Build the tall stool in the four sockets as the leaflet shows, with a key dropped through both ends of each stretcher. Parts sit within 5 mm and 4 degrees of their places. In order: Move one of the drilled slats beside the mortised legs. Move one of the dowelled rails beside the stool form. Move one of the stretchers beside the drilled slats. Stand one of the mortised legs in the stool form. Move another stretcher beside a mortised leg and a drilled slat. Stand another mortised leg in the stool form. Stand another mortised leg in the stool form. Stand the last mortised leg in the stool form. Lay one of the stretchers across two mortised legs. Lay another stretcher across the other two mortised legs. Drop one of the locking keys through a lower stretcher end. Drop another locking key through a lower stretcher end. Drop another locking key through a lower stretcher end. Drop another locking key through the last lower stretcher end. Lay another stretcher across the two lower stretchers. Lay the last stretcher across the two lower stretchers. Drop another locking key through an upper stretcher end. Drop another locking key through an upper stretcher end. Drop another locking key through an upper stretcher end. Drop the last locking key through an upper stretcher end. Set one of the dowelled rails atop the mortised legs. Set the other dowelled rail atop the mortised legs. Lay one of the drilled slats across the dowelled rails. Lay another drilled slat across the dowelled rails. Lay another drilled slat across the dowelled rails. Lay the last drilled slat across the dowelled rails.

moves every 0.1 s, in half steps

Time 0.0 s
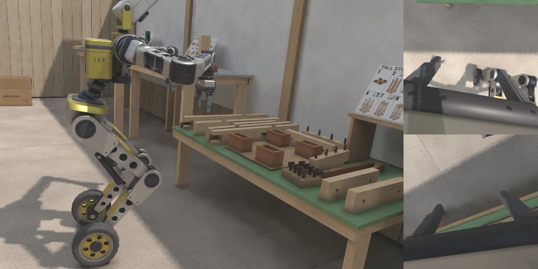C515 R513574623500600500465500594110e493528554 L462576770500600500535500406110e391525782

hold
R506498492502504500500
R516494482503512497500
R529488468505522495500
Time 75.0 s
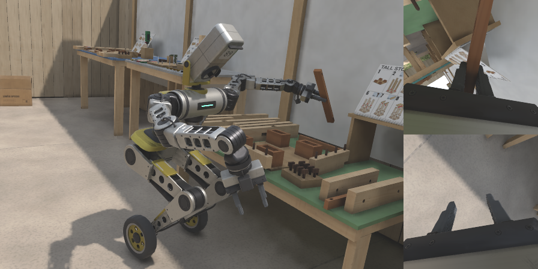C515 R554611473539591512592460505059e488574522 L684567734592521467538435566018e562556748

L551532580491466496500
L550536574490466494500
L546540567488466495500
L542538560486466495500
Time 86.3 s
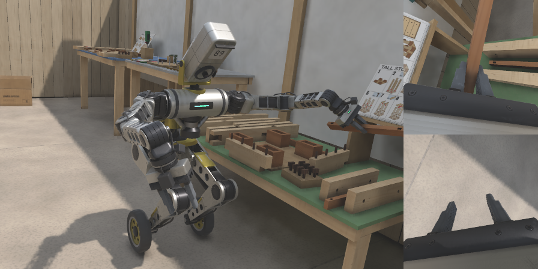C515 R506612464541591501590460480059e455574529 L694581621582554481443571458018e618570694

R504498501 L501500506
hold
hold
hold
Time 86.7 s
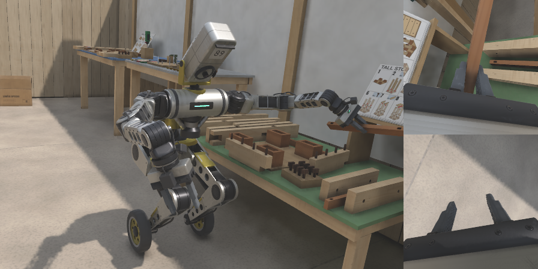C515 R507611464541591501590460481059e456574529 L694581623582554481443571457018e617570695

L509506502497494503500
L518514506491486506500
L523520509488478511500
L526524512487472514500
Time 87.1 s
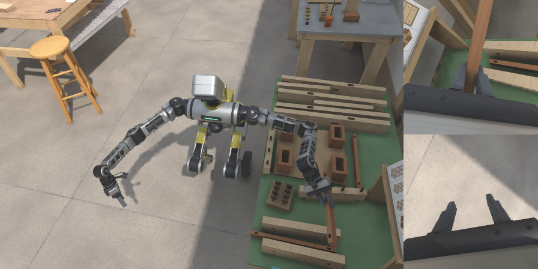C548 R364826426528591471546460421059e378788507 L611799392544558432423564505018e608786496

L526524489499470518500
L524522493499470518500
L521518500499470518500
L516516504499470518500
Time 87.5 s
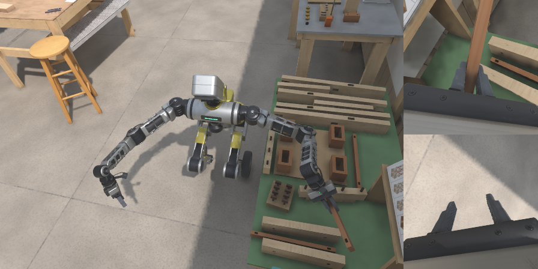C548 R364826426528591471546460421059e378788507 L616804391550565443416553486018e605789490

L512514507499470518500
L511512508499468518500
L511512513498468517500
L512514516499468515500
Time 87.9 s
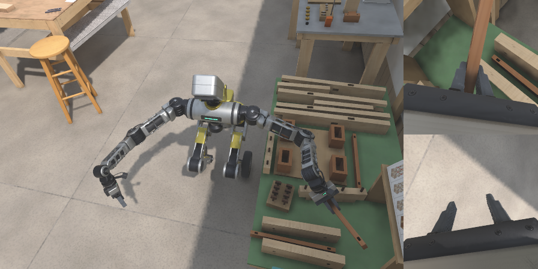C548 R364826426528591471546460421059e378788507 L619807393554571454416541465018e602790486

L514516517499468515500
L513520514498470517500
L517522516498470517500
L519528515499468515500
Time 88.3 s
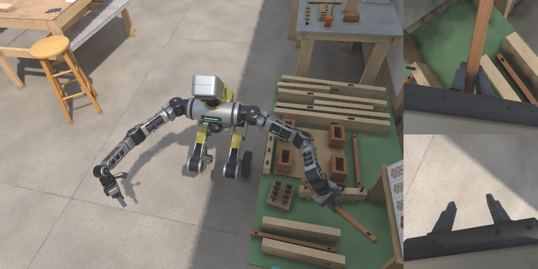C548 R364826426528591471546460421059e378788507 L622811396554577466422530445018e600791484

L522534514499468515500
L526538511497468514500
L528544511496468516500
L529552509494468515500
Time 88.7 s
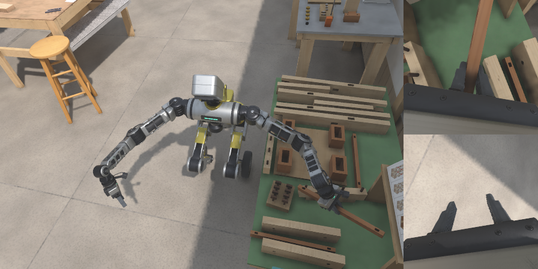C548 R364826426528591471546460421059e378788507 L628821399551583477435520427018e599793481

L534560509494468515500
L534566509495468513500
L533572511493468512500
L531576514491468513500
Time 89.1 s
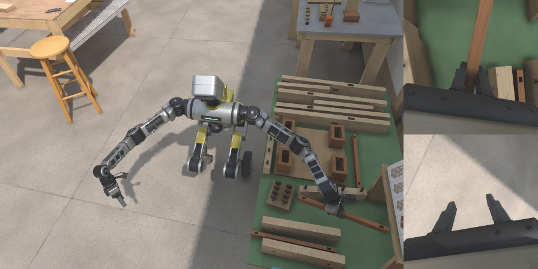C548 R364826426528591471546460421059e378788507 L635836401547587485453511412018e596796480

L527582517491470513500e499516506
L522582519491470513500
L516570520492474511500
L509554516494482508500
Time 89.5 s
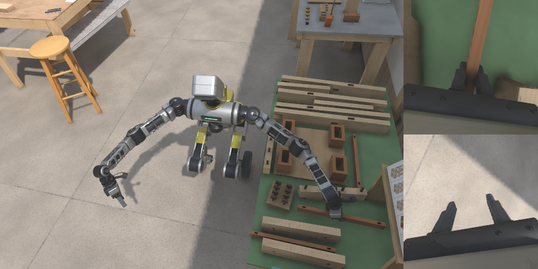C548 R364826426528591471546460421059e378788507 L639852405542590489471501404018e596800480

L506540510496490503500
L501530503
L498520499
L500514500
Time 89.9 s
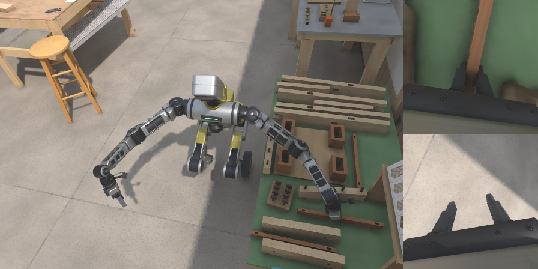C548 R364826426528591471546460421059e378788507 L640858406542590489474500403018e595803480

hold
hold
hold
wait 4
L500506500
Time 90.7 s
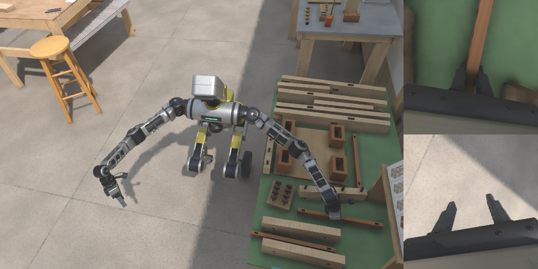C548 R364826426528591471546460421059e378788507 L640859406542590489474500403018e595803480

L500512500
L497514501
L498510499
L498506499
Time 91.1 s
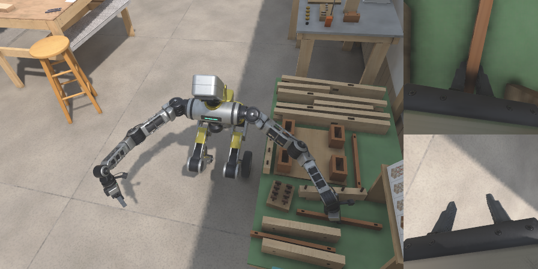C548 R364826426528591471546460421059e378788507 L640862406541590489474500403018e594804480

L500504500
hold
hold
L500504500500500500521
hold
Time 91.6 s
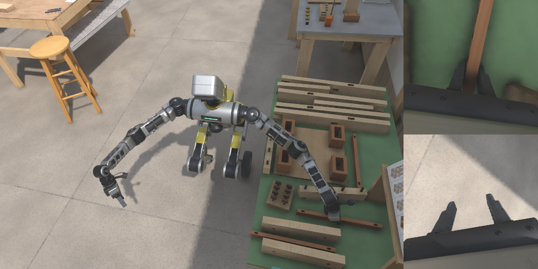C548 R364826426528591471546460421059e378788507 L640862406541590489474500403038e594804480

hold
hold
L498494499
L493484501
L489472503
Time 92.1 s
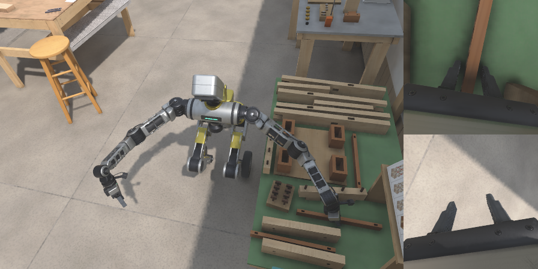C548 R364826426528591471546460421059e378788507 L639861406541590489474500403039e595804481

L486464506
L483462507
L481460506
L485470503
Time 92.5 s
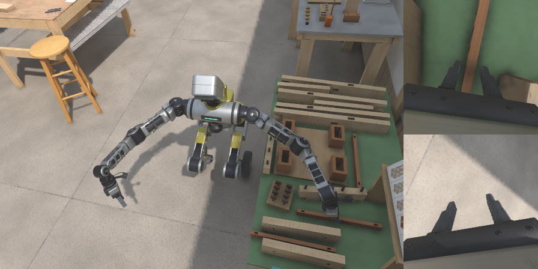C548 R364826426528591471546460421059e378788507 L635853407541590489474500403039e599801484

L495484502
hold
L500500500
hold
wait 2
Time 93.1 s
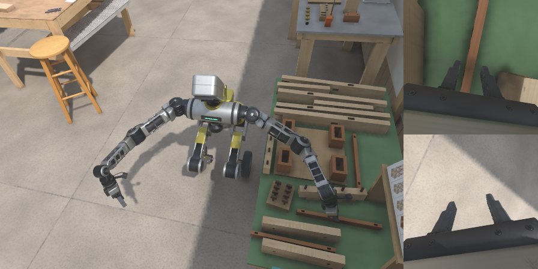C548 R364826426528591471546460421059e378788507 L635851407541590489474500403039e599801484

L498502499
hold
hold
hold
L513484505501504498500
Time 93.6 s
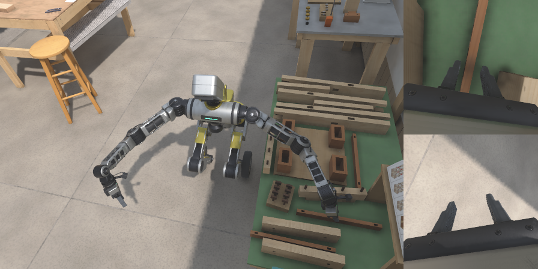C548 R364826426528591471546460421059e378788507 L634851407541590489474500403039e599801484

L527464512502510496500
L540444523502514496500
L548436533503516495500
L553432540504516497500
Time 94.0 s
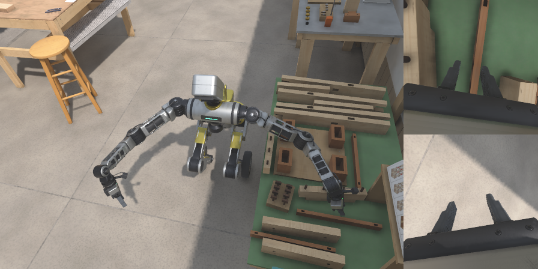C548 R364826426528591471546460421059e378788507 L641842411543590487467502406039e604796490

L550434547506514501500
L548440555507512504500
L548446560509512505500
L548454567508510506500
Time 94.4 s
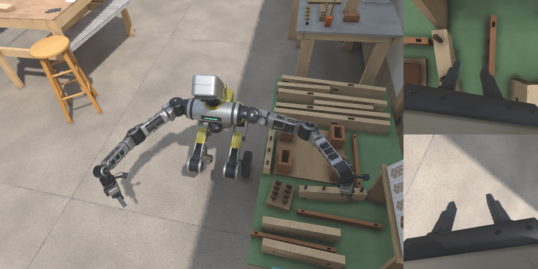C548 R364826426528591471546460421059e378788507 L653827423540591487456506410039e609788499

L546462575507510508500
L541470581507512508500
L536476581508514506500e513444564
L527484569506512506500e507458554
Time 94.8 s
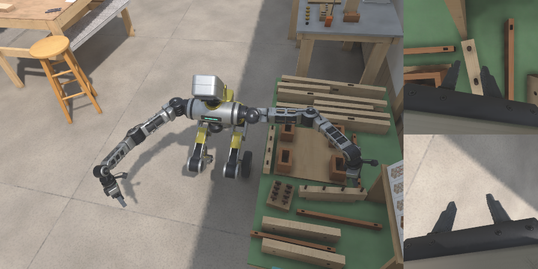C548 R364826426528591471546460421059e378788507 L662820440534593488448509415039e613775512

L517494552503508506500
L509498530503504504500
L503500511
hold
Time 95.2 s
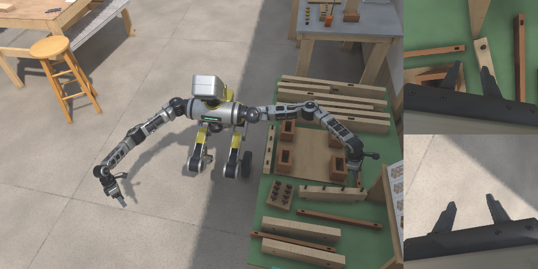C548 R364826426528591471546460421059e378788507 L664819447531594489444508418039e614771518

L500500500500500500500
B500500501
B500500508
B500500521
R503500499 L502500501 B500500536
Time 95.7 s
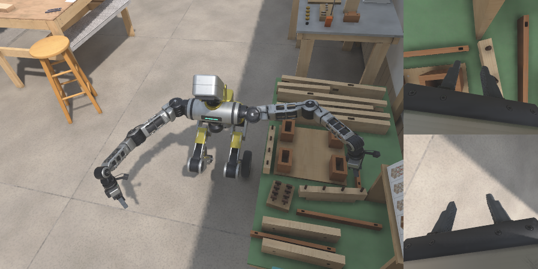C548 R368826422529591472548460422059e379788504 L667819452531594489446508416039e615771521

R504500497 L503500504 B500500549
B500500559
B500500567
R501500498 L502500501 B500500572
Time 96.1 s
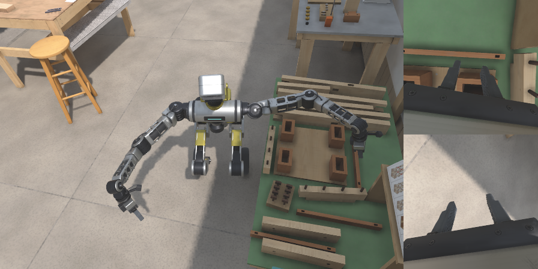C548 R392826403533591477561460431059e390788485 L682819484533594495461508408039e619771543

B500500573
B500500571
B500500566
L498500499 B500500559
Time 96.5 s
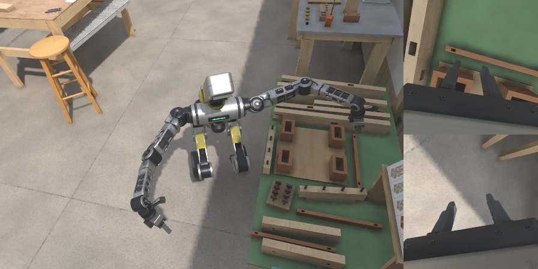C548 R427826386537591485574461446059e407788465 L693819526533594502482508402039e618771570

B500500548
R497500501 B500500535
L499500497 B500500520
R497500501
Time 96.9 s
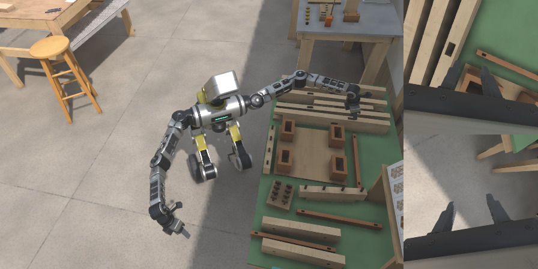C548 R446826380539591489580461454059e417788457 L694819549533594505493508401039e615771584

R497500501 L500500496
hold
hold
hold
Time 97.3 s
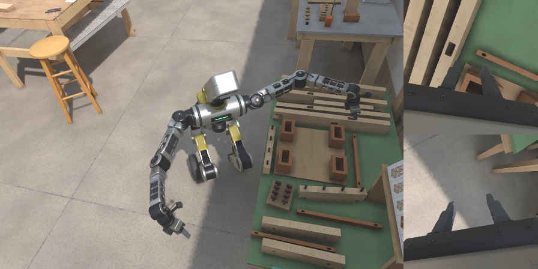C548 R445826380539591489580460454059e417788457 L694819548533594505493508401039e616771584

L490506522500502504500
L478512545499506511510
L469516567498508517500
L461520581499510520500
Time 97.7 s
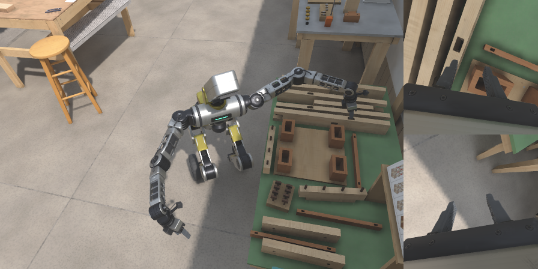C548 R445826380539591489580460454059e417788457 L690822557526596504489507401049e613768589

L458522591498510521500
L458522591498512524500
L458522591498512524500
L459520589498510521500
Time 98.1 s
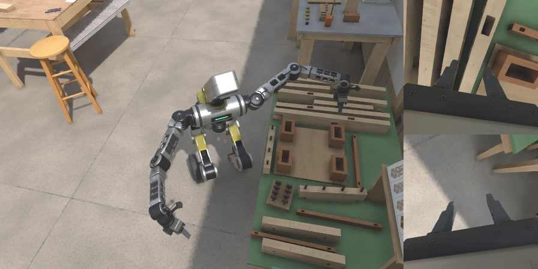C548 R445826380539591489580460454059e417788457 L681826576510599501479503402049e607766598

L467516575499508518500
L475512555500506513500
L487508529501504507500
L494502511
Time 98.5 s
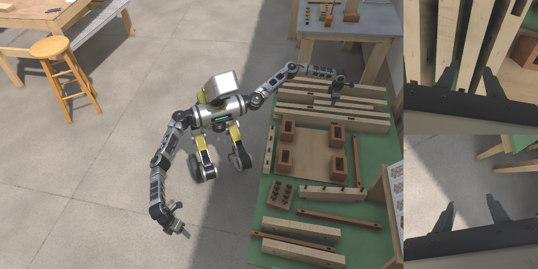C548 R445825380539591489580460454059e417788457 L676829588500600499474500403049e605767601

hold
hold
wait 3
L501500498
hold
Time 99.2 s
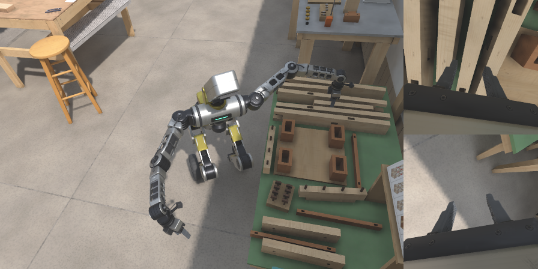C548 R445826380539591489580460454059e417788457 L675829588500600500474500403049e605767601

hold
hold
L500526500
L500552500
L500564500
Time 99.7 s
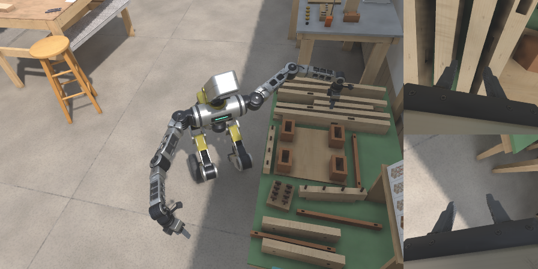C548 R445826380539591489580460454059e417788457 L676835588500600500474500403049e605769601

L500560500
L500558500
L499554502
L499544502
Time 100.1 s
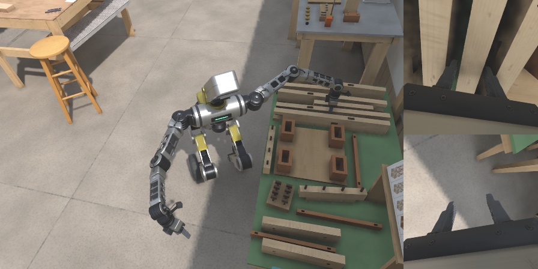C548 R445826380539591489580460454059e417788457 L676847588500600500474500403049e607773600

L499532502
L500522500
L500516500
hold
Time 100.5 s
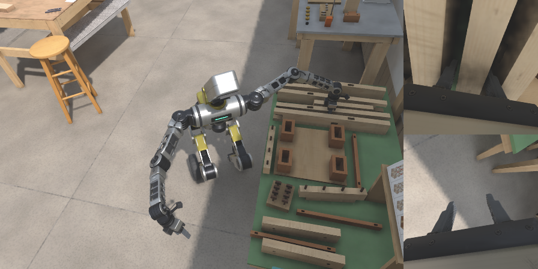C548 R445826380539591489580460454059e417788457 L675853589500600500474500403049e608775600

L500502500
hold
hold
L500500500499500502460
L500500500499500502460
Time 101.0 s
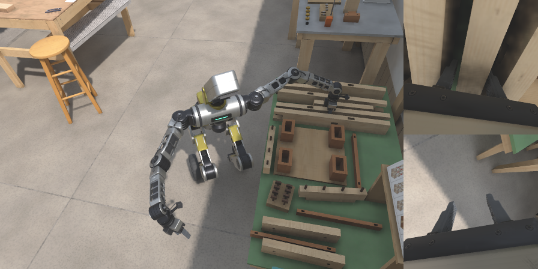C548 R445826380539591489580460454059e417788457 L675853589500600500474499403038e608775599

L500500500500500500460
L500500500501500498490
L500494500500500500490
L500482500500500500490
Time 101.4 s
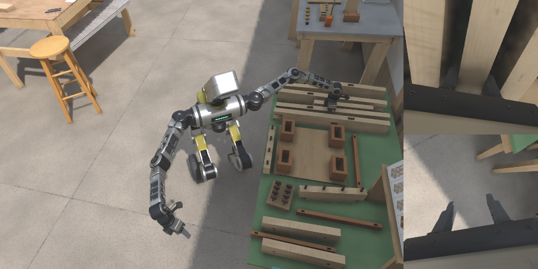C548 R445825380539591489580461454059e417788457 L675853588500600500474500403038e608775599

L500458500
L502428501
L502408501
L502404501
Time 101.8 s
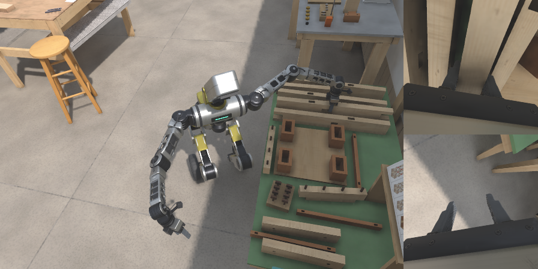C548 R445825380539591489580461454059e417788457 L676838589499600500474500403038e606771600

L500408500
L500410500
L499428502
L500464500
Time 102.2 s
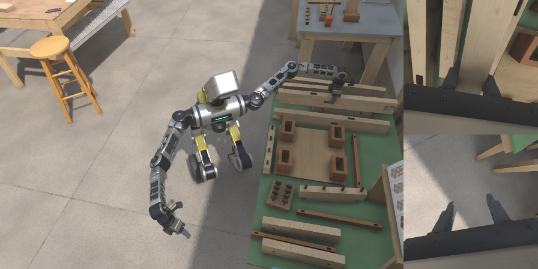C548 R445825380539591489580461454059e417788457 L675823589499600500474500403038e605766601

hold
hold
hold
hold
L499472486495506497500
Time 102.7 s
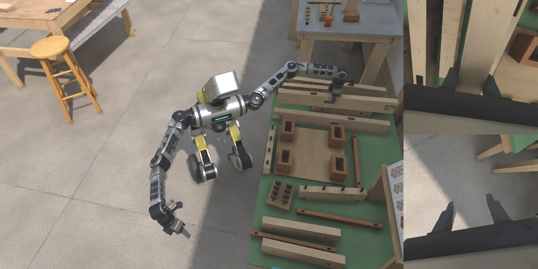C548 R445825380539591489580461454059e417788457 L676823588500600500474500403038e605766601

L495448470491514495500
L492424455487522491500
L493414446483524489500
L492408439480526487500
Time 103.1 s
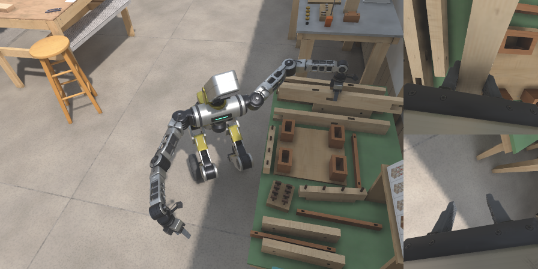C548 R445825380539591489580461454059e417788457 L674808578505599489458492410038e602763603

L491412436480528487500
L491418436480528487500e496486498
L491426436481526490500e499488493
L490432434481526490500
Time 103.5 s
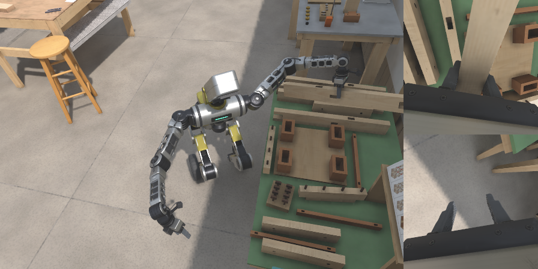C548 R445825380539591489580461454059e417788457 L673794566509596475441485421038e602760602

L490438434479526489500
L490442434477526488500
L489446433478526490500
L489450433478528490500
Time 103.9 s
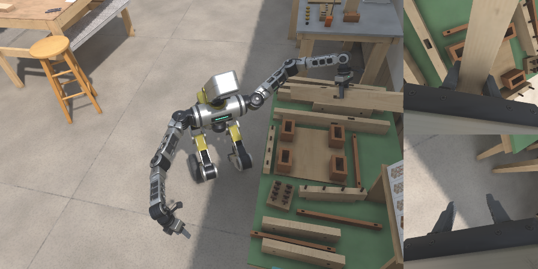C548 R445825380539591489580461454059e417788457 L670781550509590457423479440038e604761600

L489452433478526490500
L489452433475524491500
L487452432475524491500
L489452433475526491500
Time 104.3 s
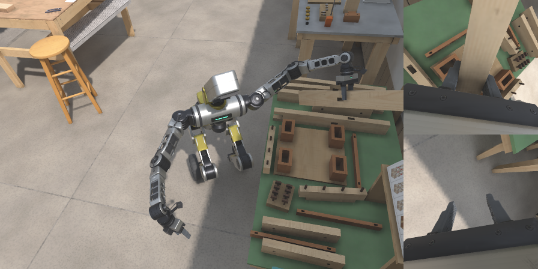C548 R445825380539591489580461454059e417788457 L668773535506580441411477460038e608764595

L488450434475524491500e518506471
L488450434472522492500e517504473
L488446434472522492500
L487446436472522492500
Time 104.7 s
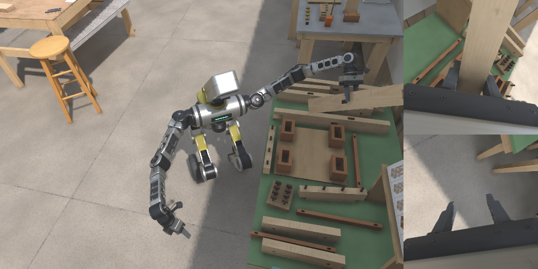C548 R445825380539591489580461454059e417788457 L666763520498568427405477481038e612765588

L484448437471520491500
L486448438468520492500
L486450438470518493500
L485456440469518495500
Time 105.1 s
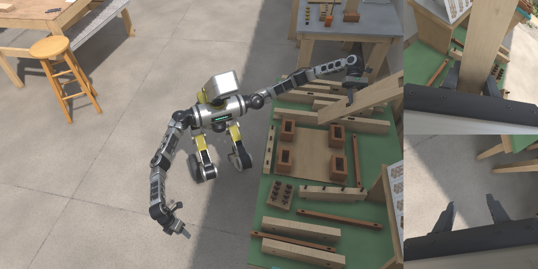C548 R445826380539591489580461454059e417788457 L663754506490551415402481500038e616767581

L484458441467516494500
L487466443467514494500
L486472442467514494500
L486480442467514494500
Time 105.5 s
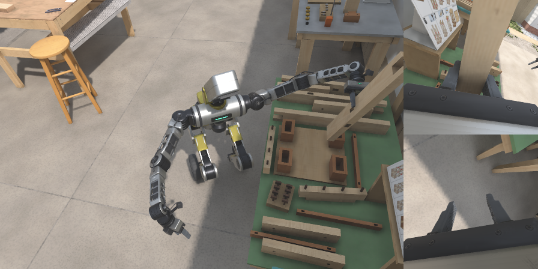C548 R445826380539591489580461454059e417788457 L661748493482529406402488515038e618770577

L485484444467512494500
L486490445466510495500
L487494448466508495500
L490496456472506497500
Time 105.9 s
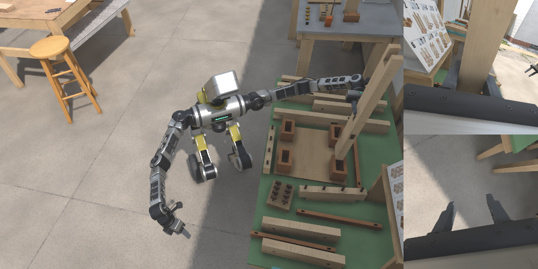C548 R445826380539591489580461454059e417788457 L658748481476506403403498524038e620777573

L490498468480504499500
L492508485489502499500
L495520497
L497518501
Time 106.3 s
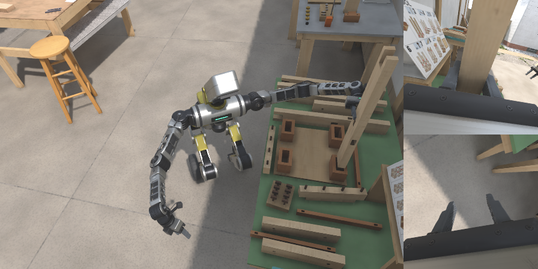C548 R445826380539591489580461454059e417788457 L658752478475501403403500525038e620782572

L496512500
hold
hold
hold
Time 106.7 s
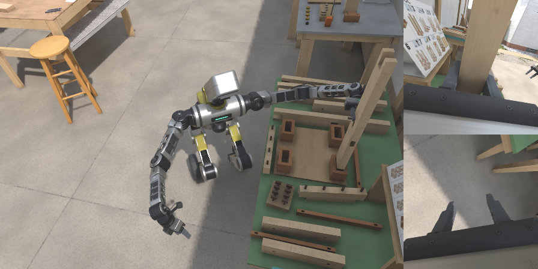C548 R445826380539591489580461454059e417788457 L657753478474501403403500526038e621786570

L499494502497500501500
hold
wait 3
L497494501
L496492500
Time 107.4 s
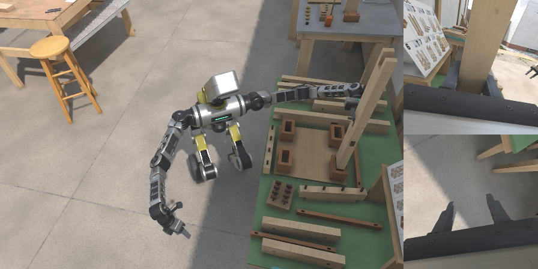C548 R445826380539591489580461454059e417788457 L658753478474500403403500526038e621786570

hold
hold
L499494502
hold
L499496502496500500500
